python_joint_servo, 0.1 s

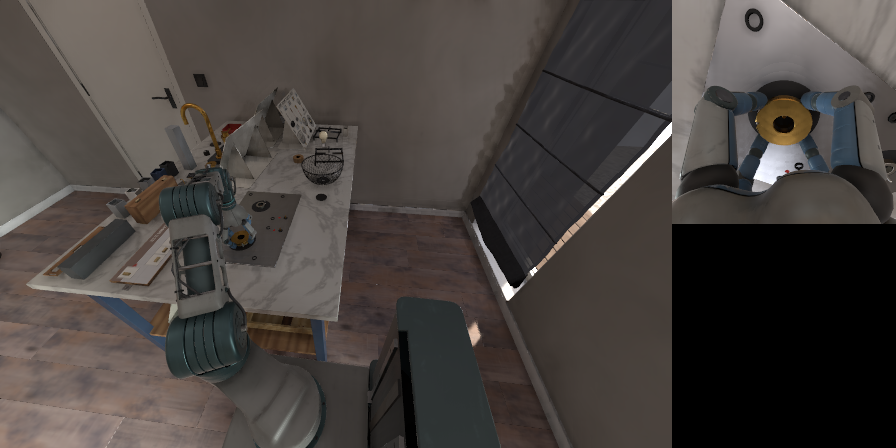R joints 25 41 47 70 0 63 37, 406 -516 888, 0 0 -100, -24 -97 0, 68, tips 0 -43 157, 43 0 157, 0 44 157, -44 0 157. Torso joints 587. Base. Head -83 43. Camera -50 81 1564, 9 -73 -68, -99 -12 0
arm.servo_j([0.434, 0.723, 0.827, 1.225, 0.004, 1.091, 0.654])
arm.gripper.move(0.068)
arm.move_thumb(0.000, -0.043, 0.157)
arm.move_index(0.043, 0.000, 0.157)
arm.move_middle(0.000, 0.044, 0.157)
arm.move_ring(-0.044, 0.000, 0.157)
torso.move(0.587)
base.move(0.000, 0.000, 0.000)
head.move(-1.448, 0.752)

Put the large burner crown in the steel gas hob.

arm.servo_j([0.432, 0.724, 0.827, 1.228, 0.006, 1.087, 0.653])
arm.gripper.move(0.073)
arm.move_thumb(0.000, -0.047, 0.157)
arm.move_index(0.047, 0.000, 0.157)
arm.move_middle(0.000, 0.048, 0.157)
arm.move_ring(-0.048, 0.000, 0.157)
head.move(-1.446, 0.752)
